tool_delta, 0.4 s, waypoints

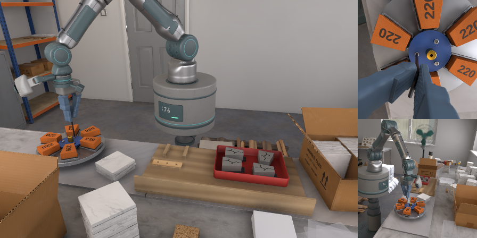R -436 411 898, -2 100 -2, -54 -2 -84, 4. Base. Camera 1353, 0 42 91, 100 1 0

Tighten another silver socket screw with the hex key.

R500500506500500500496 B500500500
